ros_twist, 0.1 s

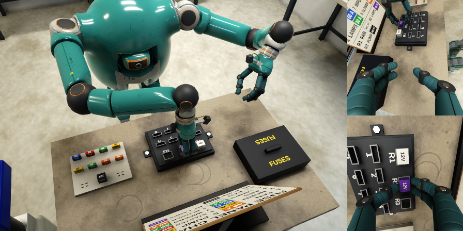R 550 46 65, 9 0 -100, 100 -2 9, 25, tips 0 -22 144, 12 20 146, -12 21 146. L 466 303 152, 28 -56 -78, -96 -10 -27, 32, tips 0 25 145, 12 -24 147, -12 -24 147. Base. Camera 948 -156 814, -57 23 -79, 35 94 1

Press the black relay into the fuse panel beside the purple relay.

right_twist: {linear: {x: 0.002, y: -0.029, z: 0.053}, angular: {x: 0.00, y: 0.00, z: 0.00}}
right_gripper: {position: 0.030}
right_thumb: {thumb_x: 0.000, thumb_y: -0.014, thumb_z: 0.007}
right_index: {index_x: 0.000, index_y: 0.011, index_z: -0.002}
right_middle: {middle_x: 0.000, middle_y: 0.010, middle_z: -0.002}
left_twist: {linear: {x: 0.000, y: 0.000, z: 0.000}, angular: {x: 0.00, y: 0.00, z: 0.00}}
left_gripper: {position: 0.032}
left_thumb: {thumb_x: 0.000, thumb_y: 0.000, thumb_z: 0.000}
left_index: {index_x: 0.000, index_y: 0.000, index_z: 0.000}
left_middle: {middle_x: 0.000, middle_y: 0.000, middle_z: 0.000}
cmd_vel: {linear: {x: 0.000, y: 0.000}, angular: {z: 0.00}}
